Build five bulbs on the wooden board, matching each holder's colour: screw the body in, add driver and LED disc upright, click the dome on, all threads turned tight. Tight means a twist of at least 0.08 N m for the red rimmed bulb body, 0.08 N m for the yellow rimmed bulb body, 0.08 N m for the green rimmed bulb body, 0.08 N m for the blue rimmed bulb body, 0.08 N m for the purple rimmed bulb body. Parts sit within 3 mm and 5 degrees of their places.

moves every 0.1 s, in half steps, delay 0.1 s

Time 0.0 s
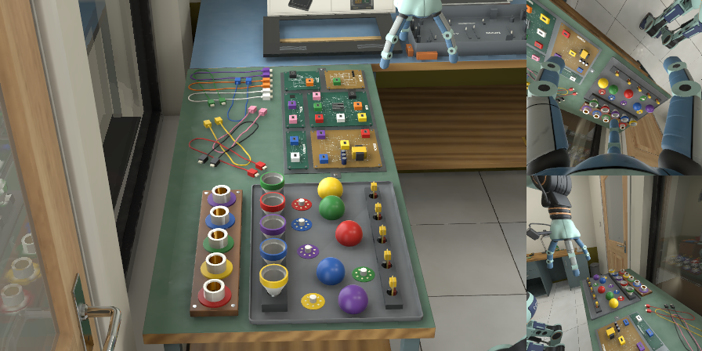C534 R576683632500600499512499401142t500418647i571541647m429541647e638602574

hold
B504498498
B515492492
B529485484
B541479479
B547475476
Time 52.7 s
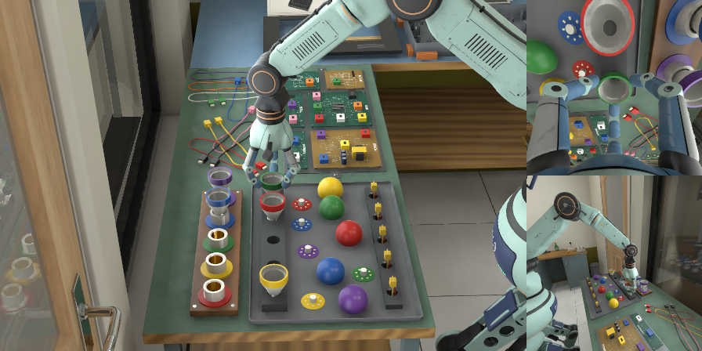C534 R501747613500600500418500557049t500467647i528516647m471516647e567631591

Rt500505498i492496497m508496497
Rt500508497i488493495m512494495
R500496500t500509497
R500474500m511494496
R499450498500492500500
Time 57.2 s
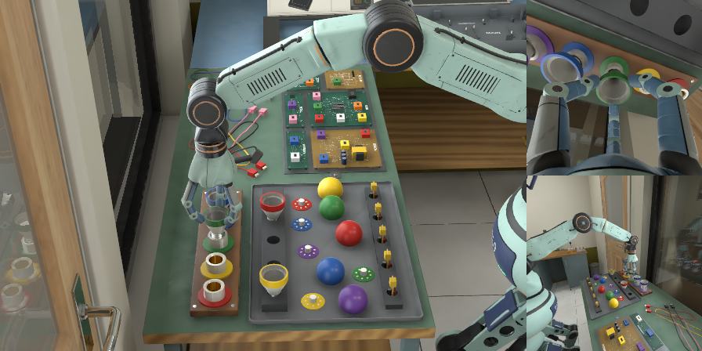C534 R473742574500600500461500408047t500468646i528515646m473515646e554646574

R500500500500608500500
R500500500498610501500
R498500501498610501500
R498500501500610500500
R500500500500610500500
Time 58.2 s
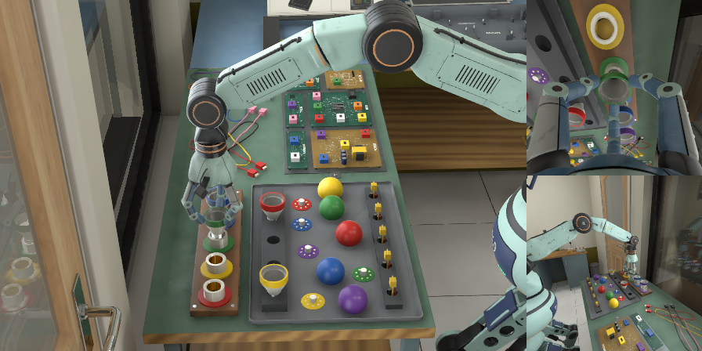C534 R473742574500600500431500573047t500468646i527515646m473516646e554647574

R500500500500608500500
R500500500501610502500
R500500500499610503500
R500500500498610501500
R500500500500610500500
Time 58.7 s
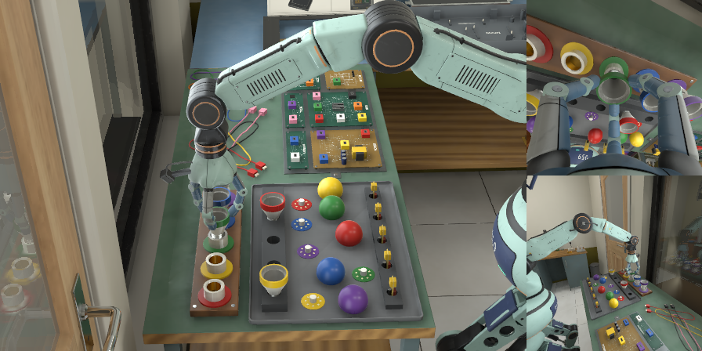C534 R473742574500600500529500596047t500468646i527516646m472516646e554647574

R500500500500610500500
R500500500500606500500
R500500500500586500500
R500500500501562502500
R500500500501534502500
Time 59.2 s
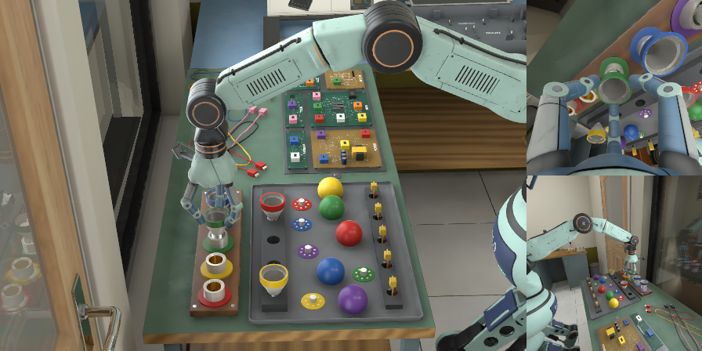C534 R473742574500600500595500531047t500468646i527516646m472516646e554647574

hold
hold
R500500500500498500500t500506498i492495497m508495497
R500500500500492500500t500502499i497498499m503498499
R500500500500474500500t500499500i501501500m499501500
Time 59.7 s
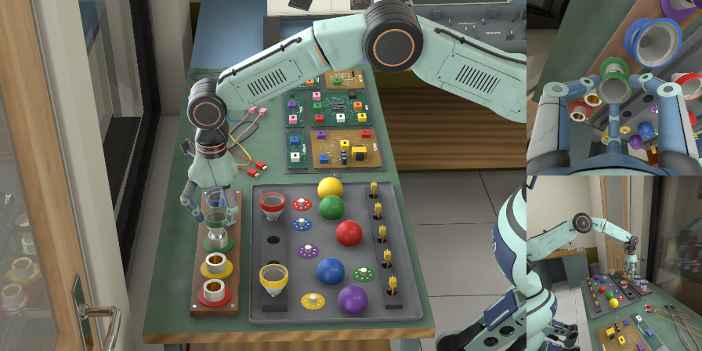C534 R473742574500600500599500516047t500468646i527516646m472516646e554647574

R500500500500454500500t500497500i503502500m497502500
R500500500500428500500t500496500i503502500m497502500
R500500500502408499500t500497500
R500500500502402499500t500499500i502501500m498501500
R500500500500398500500m499501500
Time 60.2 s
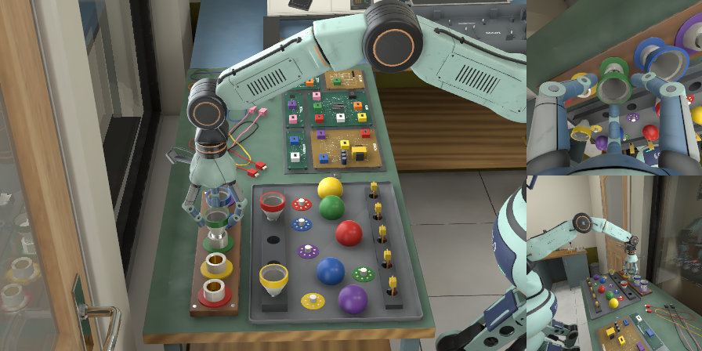C534 R473742574500600500570500572056t500464646i531518646m469518647e554647573

R500500500500400500500t500499500
R500500500500398500500
R500500500500398500500
R498500501502400499500
R498500501502400499500
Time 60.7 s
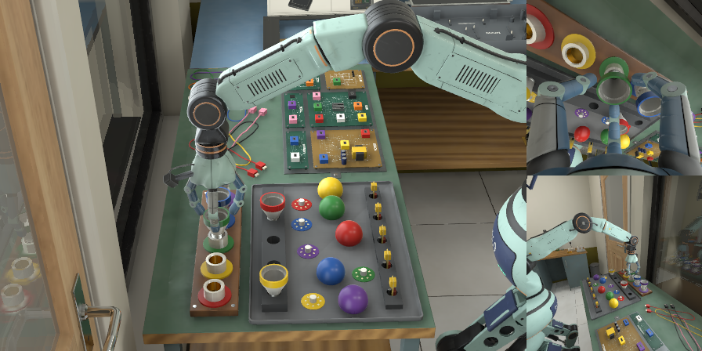C534 R473742574500600500491500600058t500463646i532518646m468518647e554647574

R500500500500398500500
R500500500499398498500
R500500500500400500500
R500500500500400500500
R500498500502398499500
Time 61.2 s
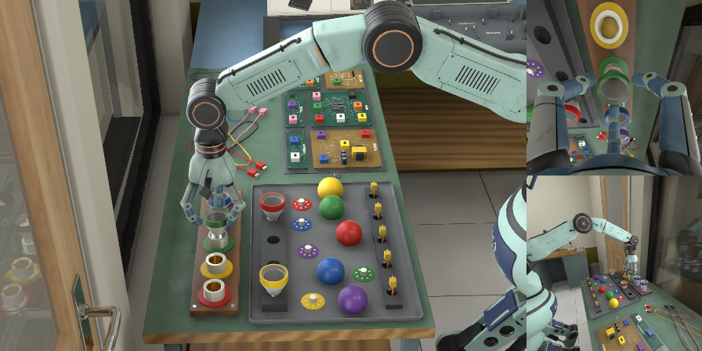C534 R473742574500600500413500549058t500463646i532518646m468518647e554647574

R500500500502398499500
R501502497500400500500
R500500500500400500500
R500500500502400499500
R500500500502398499500
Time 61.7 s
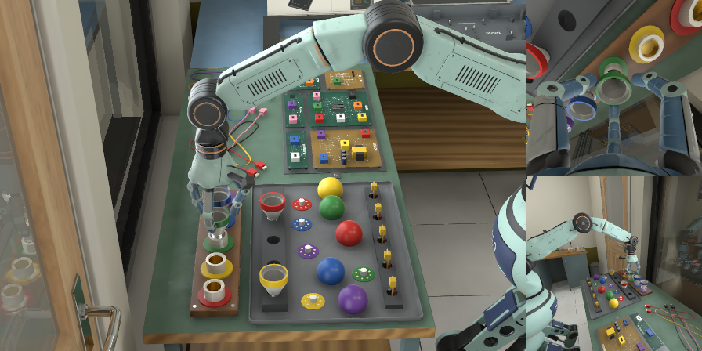C534 R473742574500600500410500456058t500463646i532518646m468518647e554647574

R500500500500400500500
R500500500500398500500
R500500500500398500500
R500500500502400499500
R500500500502398499500
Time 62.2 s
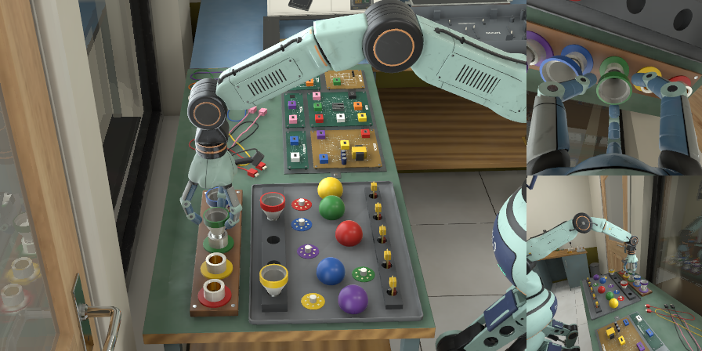C534 R473742574500600500485500401058t500463646i532518646m468518647e554647574

R500500500500398500500
R500500500500406500500
R500500500500442500500
R500500500500480500500
hold
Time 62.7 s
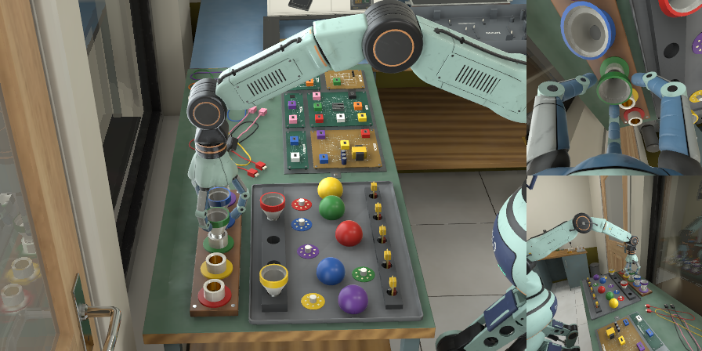C534 R473742574500600500563500423058t500463646i532518646m468518647e554647574

hold
R500500500500504500500t500504500i496498500m504498500
R500500500500506500500
R500500500500508500500t500504500i496498500m504498500
R500500500500512500500t500504500i496498500m504497500
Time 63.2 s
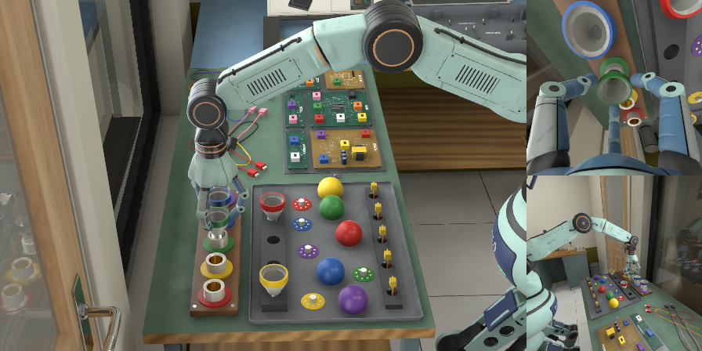C534 R473742574500600500561500421051t500466646i529517646m471517647e554647574

R500500500500528500500t500504500i500499500m501499500
R500500500500548500500t500501500i499499500m501499500
R500500500500576500500t500503499i494497498m506496498
R500500500500598500500t500506498i489494496m510494496
R500500500500606500500t500508498i488494496m512493496
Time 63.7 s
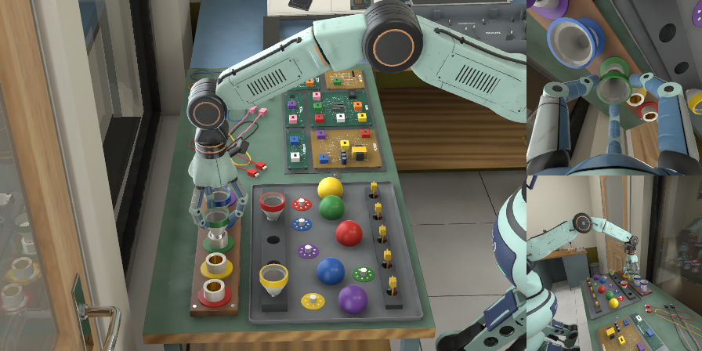C534 R473742574500600500518500402048t500468646i528516647m472516647e554647574

R500500500500608500500
R500500500498610501500
R500500500498610501500t500508497
R500500500500608500500
R500500500500608500500
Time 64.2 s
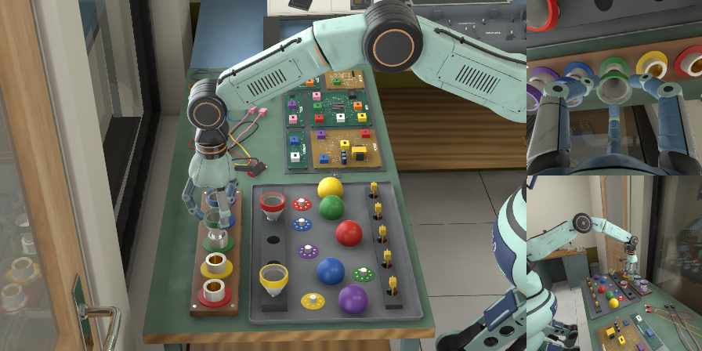C534 R473742574500600500424500435047t500469646i527516646m473516646e554647573

R500500500498610501500
R500500500498610501500
R500500500500610500500
R500500500500608500500
R498500501500608500500
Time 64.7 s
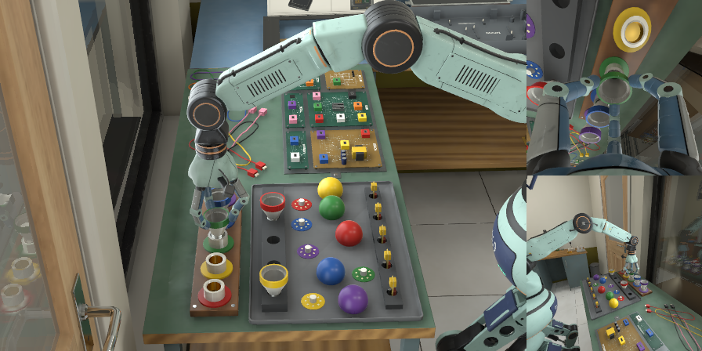C534 R473743574500600500405500533047t500469646i527516646m473516646e554647574

R498500501498610501500
R500500500499610503500
R500500500500610500500
R500500500500610500500
R500500500500610500500
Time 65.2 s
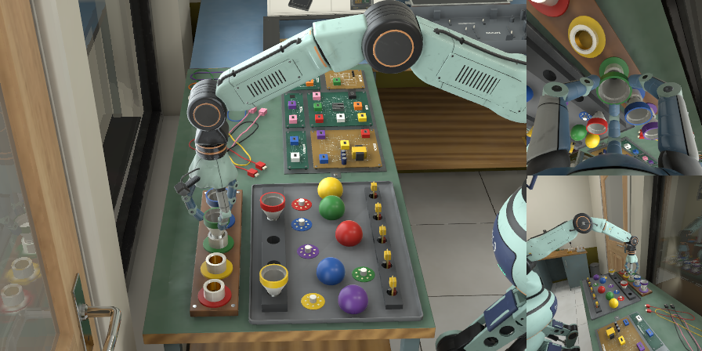C534 R473743574500600500471500596047t500469646i527515646m473516646e554647574

R500500500500608500500
R500500500500608500500
R500500500501610502500
R500500500501610502500
R500500500498608501500
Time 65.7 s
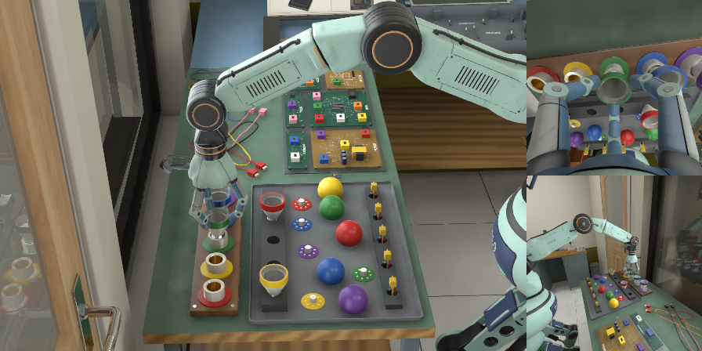C534 R473743574500600500567500574047t500469646i527516646m473516646e554647574

R500500500498598501500
R500500500500558500500
hold
hold
R500498500500500500500
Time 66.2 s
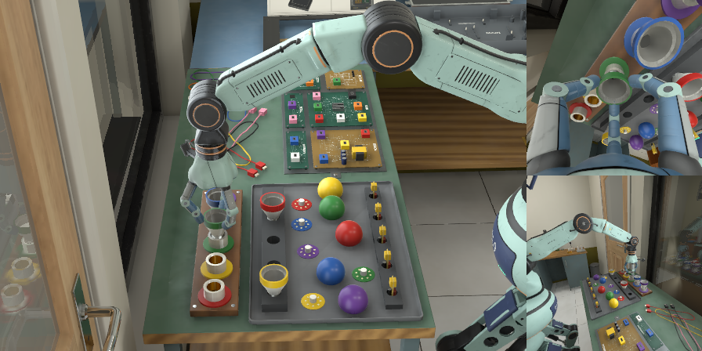C534 R473743574500600500599500515047t500469646i527516646m473516646e554647574

Rt500506498i492496497m508496497
R500500500500498500500t500502499i497499499m503498499
R500500500501492502500t500499500i501501500m499500500
R500498500500476500500t500497500i503501500m497502500
R500498500500454500500t500496500i503501500m497502500
R500500500500428500500
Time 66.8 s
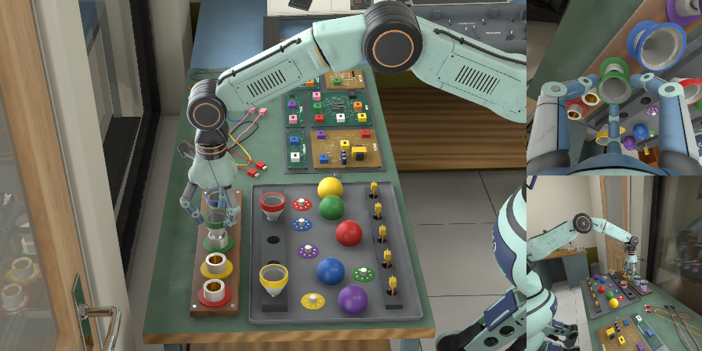C534 R473743574500600500596500528052t500466646i529517646m471517647e554647574

R500500500502406499500t500499500i502501500m498501500
R500500500502398499500t500499500
R500502500500398500500i501501500m499501500
R500500500500398500500t500499501
R498500501500398500500
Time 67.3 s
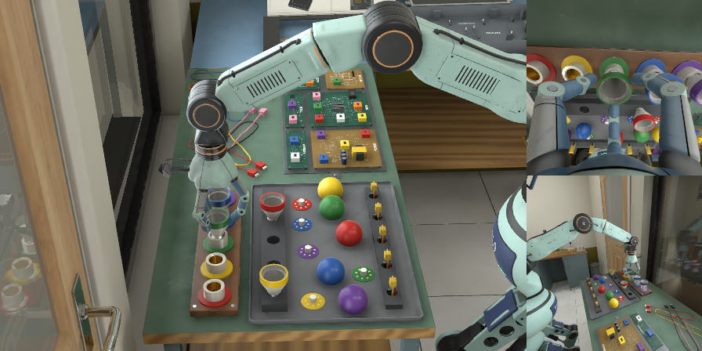C534 R473743574500600500537500593057t500463646i531518646m468518647e554647573

R500500500500398500500
R500500500500398500500
R500500500500396500500
R500500500500396500500
R500500500502396499500
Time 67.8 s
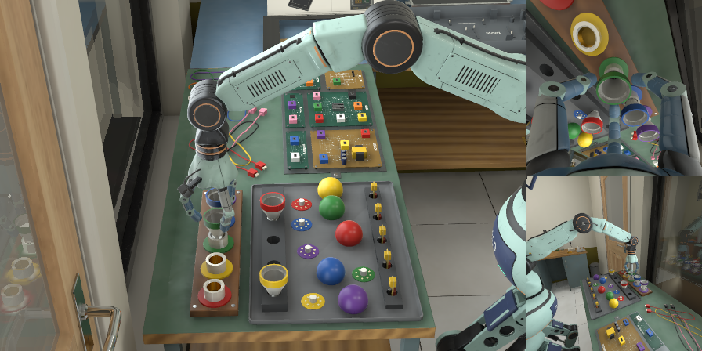C534 R473743574500600500443500582058t500463647i532518646m468518647e554647574

R500500500502398499500
R500500500500398500500
R500500500500398500500
R500500500502398499500
R500500500502398499500
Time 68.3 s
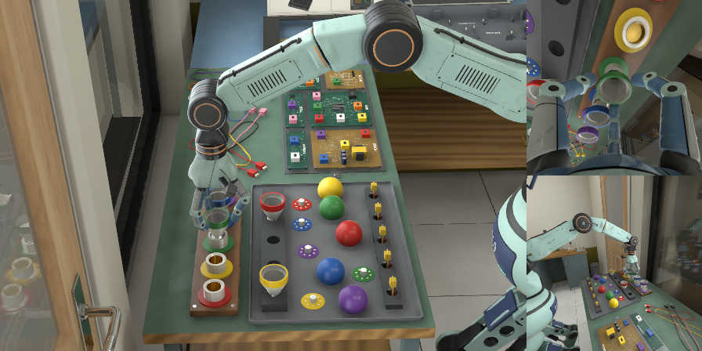C534 R473743574499600500400499500058t500463647i532518646m468519647e554647574

R500500500499396498500
R500500500499398498500
R500500500500396500500
R500500500501398502500
R500500500502398499500
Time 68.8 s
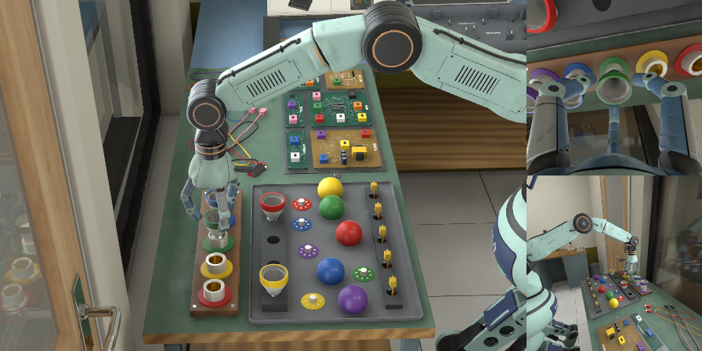C534 R473743574500600499445500416058t500463647i532518646m468519647e554647574

R500500500502398499500
R500500500500398500500
R500500500500398500500
R500500500500398500500
R500500500500404500500
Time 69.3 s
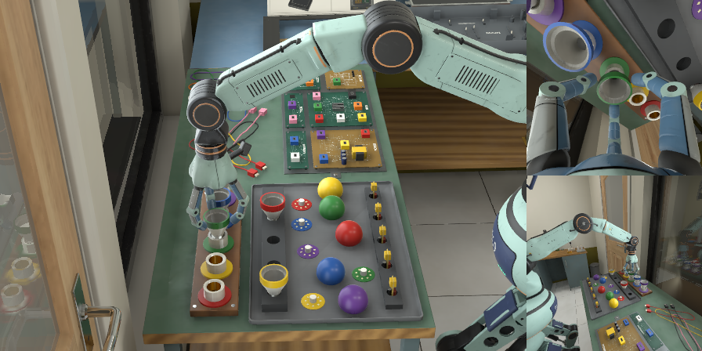C534 R473743574500600500538500408058t500463647i532518646m468519647e554647574

R500500500500440500500
R500500500500480500500
hold
hold
R500500500500502500500t500506500i496498500m504497500
R500500500500504500500
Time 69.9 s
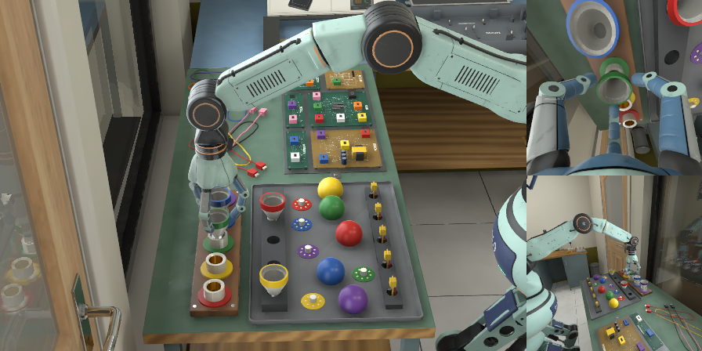C534 R473743574500600500569500428058t500463647i532518646m468519647e554647574

R500500500500508500500t500506500i496498500m504497500
R500500500500514500500t500506500i496498500m504498500
R500500500500528500500t500502499i499499499m502499499
R502500499500548500500t500505498i494497498m506497498
R502500499500576500500t500508496i490494496m510494496
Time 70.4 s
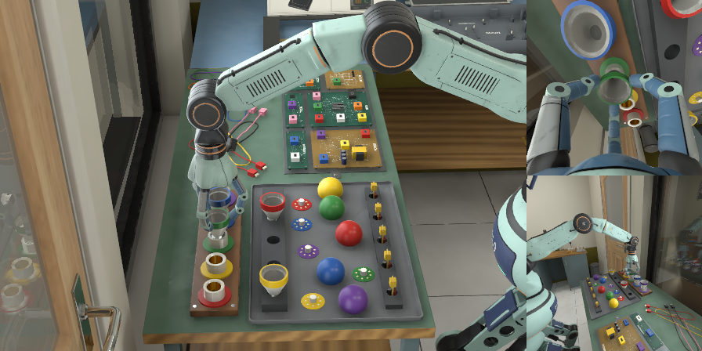C534 R473743574500600500555500416049t500468647i528516646m472516647e554647574

R500500500500598500500t500510496i489494496m511493496
R500500500500608500500t500510497
R500498500500608500500i490494497
R499498498500608500500
R499500498500610500500
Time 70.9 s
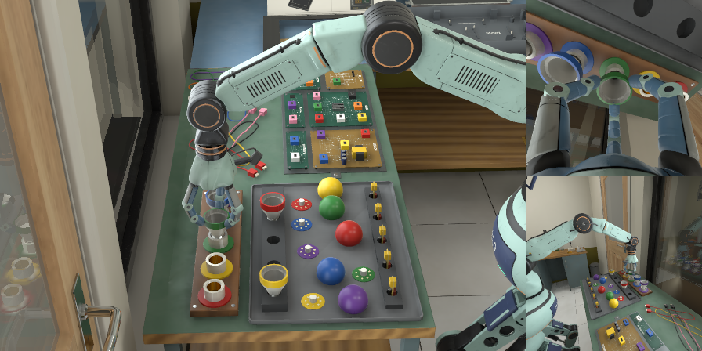C534 R473743574500600500464500407047t500469646i527516646m473516646e554647574

R500500500500610500500
R500500500500610500500
R500500500498610501500
R500500500499610503500
R498500501500610500500
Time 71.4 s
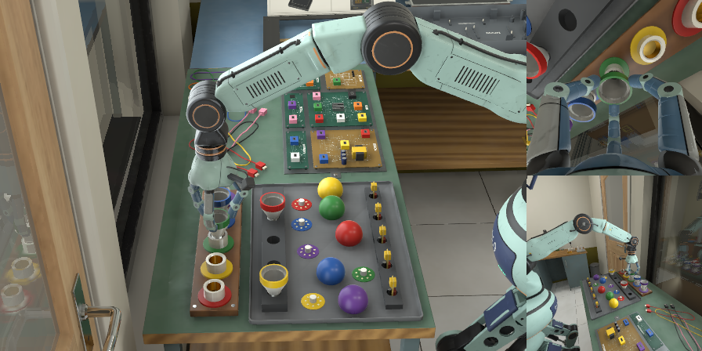C534 R473743574500600500401500484047t500469646i527516646m473515646e554647574

R498498501500610500500
R500500500500608500500
R500500500500608500500
R498500501501610502500
R500500500501612502500
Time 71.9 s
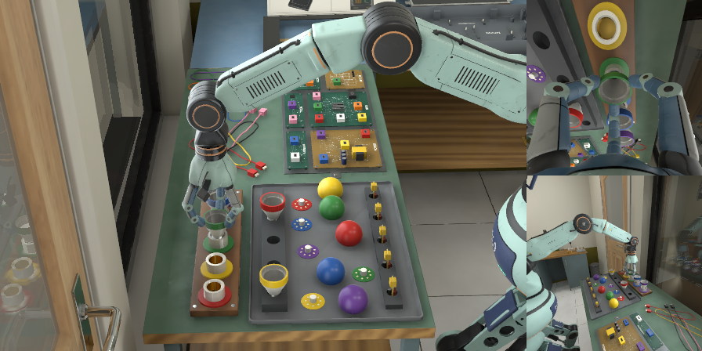C534 R473743574501600500437500577046t500469647i527515646m473515646e554648573

R500500500498610501500
R498500501498608501500
R500498500500596500500
R500500500500582500500
R500500500500568500500
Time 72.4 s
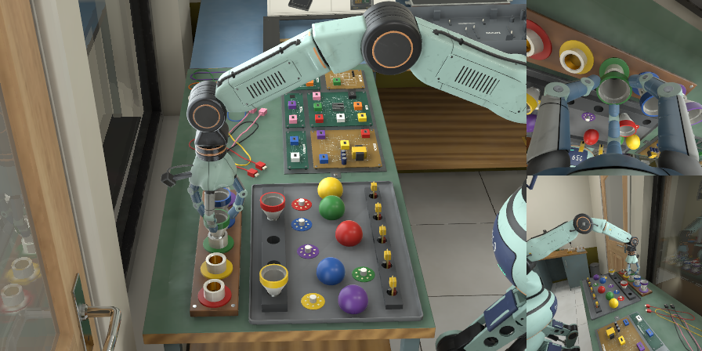C534 R473743574500600500521500598046t500469647i527516646m473515646e554648574

R501498502500558500500
R501500502500552500500
R500500500501552502500
R500498500501552502500
R500498500500550500500
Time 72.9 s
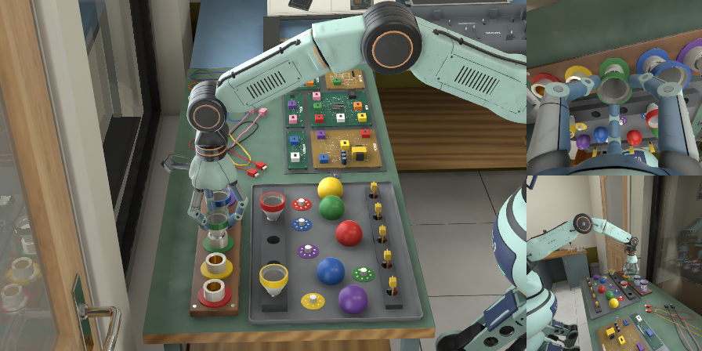C534 R473744574500600500570500571046t500469647i528515646m473516646e554647574

R501500502500538500500i488496496
R500500500500498500500m509492497
hold
hold
hold
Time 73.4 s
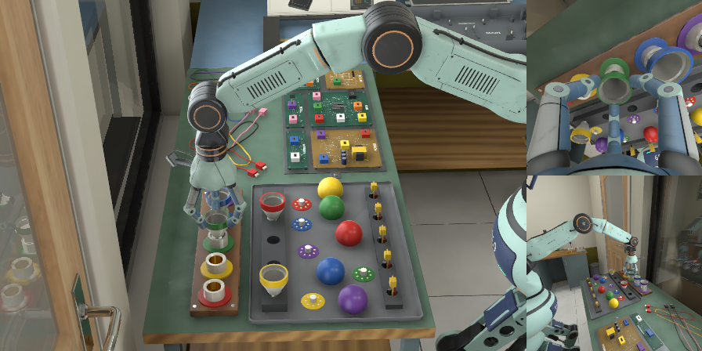C534 R473744574500600500582500557046t500469647i527516646m472515646e554647574

hold
R500498500t500508497i491495497m509494497
Rt500504499i496498499m504497499
R500496500t500499500i501500500m499500500
R500492500500496500500t500497500i502501500m498501500
R500476500500476500500t500496500i504502500m496502500
R502462496500452500500t500489500i509506500m491506500
R518462478500426500500t500491500i508504500m492505500
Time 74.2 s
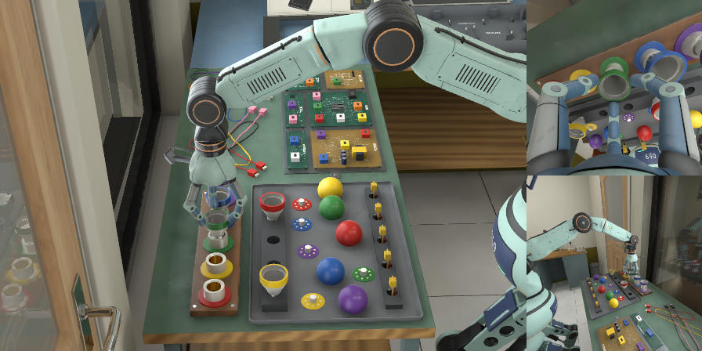C534 R473740574500600500574500567054t500465647i530518646m469517647e554646574

R532468459502406499500m495504500
R539478447502400499500
R543490443499398498500
R544496440499396498500
R544500440500396500500
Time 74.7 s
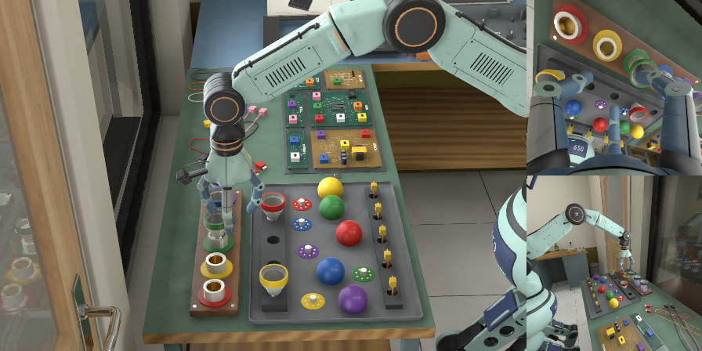C534 R482734561500600500493500600070t500457647i537521646m463521647e561635569

R544502440502396499500
R544502440501398497500
R544506440499398498500
R544508440499398498500
R542516441500396500500
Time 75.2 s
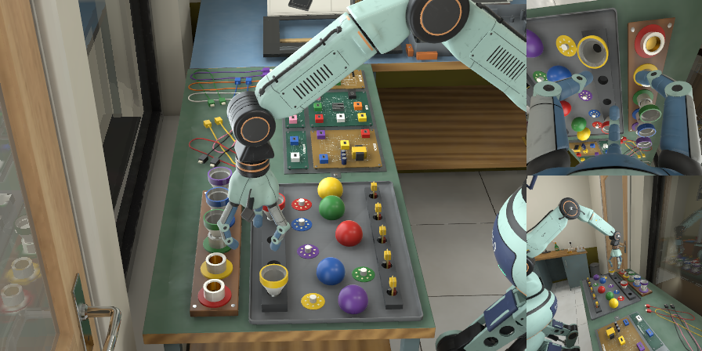C534 R496735543500600500409500540070t500457647i537521646m463522647e569627560

R536522447500400500500
R524528465499418498500
R510530485499440498500
R503520498500468500500
R502506499500488500500
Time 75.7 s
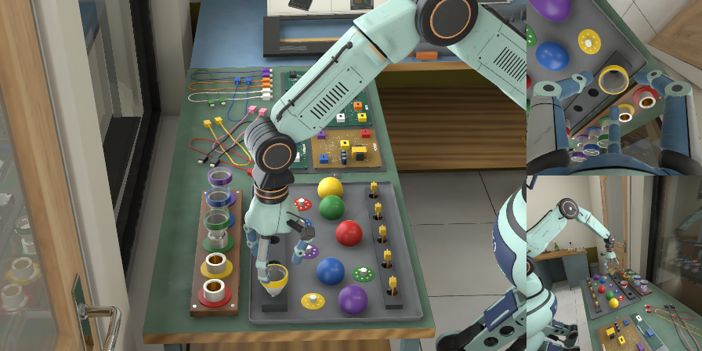C534 R501741535500600500403500476070t500457647i537521646m463522647e569627556

hold
hold
R498516501500502500500t500505500i496498500m504497500
R498532501
R498530501t500505500i496498500m504497500
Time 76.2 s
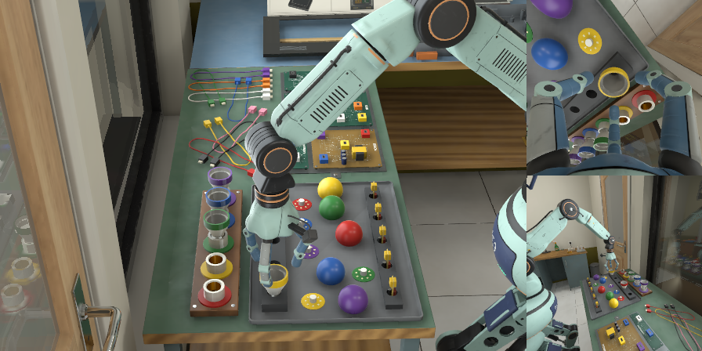C534 R502744535500600500403500474066t500459647i536520646m465520647e569628556

R501520502t500505500i496498500m504498500
Rt500505500i496498500m504498500
R500502500t500505500i496498500m504498500
Rt500505500i496498500m504498500
Rt500505500i496498500m504498500
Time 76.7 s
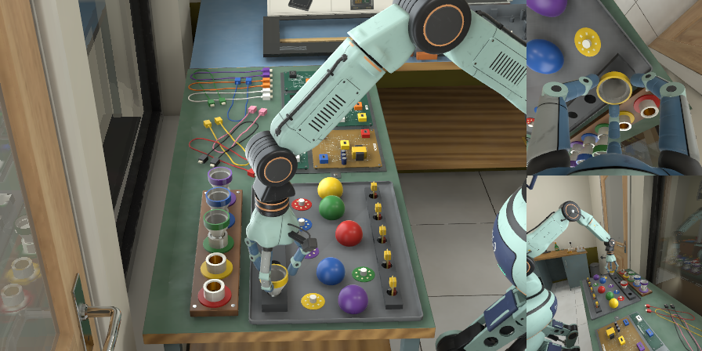C534 R502747535500600500403500474052t500467647i530517646m470517647e567630556

Rt500505500i496498500m504498500
Rt500502499i499499499m502499499
R500496500t500505498i495496498m506496498
R500474500t500508497i490494497m510494496
R498450501500492500500t500509497i489493496m512493496
R489446509500454500500m511493496
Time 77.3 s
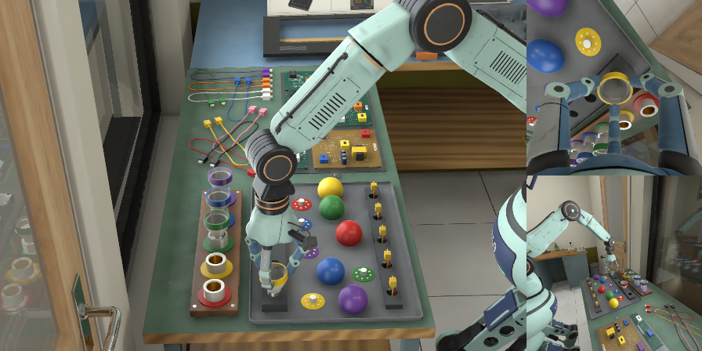C534 R501745535500600500403500474047t500470646i528516646m472516646e568629556

R475454517502412499500
R464464525502392499500
R457474529500390500500t500509497i490495497
R455480530500390500500
R454482531501390502500
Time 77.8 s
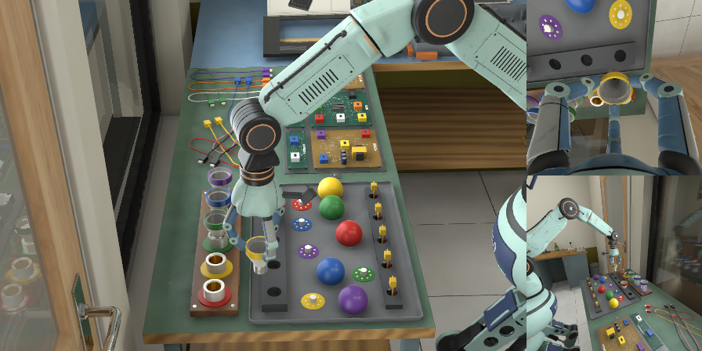C534 R493733541500600500457500410046t500470646i527516646m473516646e567629560

R454484531501388502500
R452486532502388499500
R454490531502390499500
R454494531501388502500
R457504529501390502500
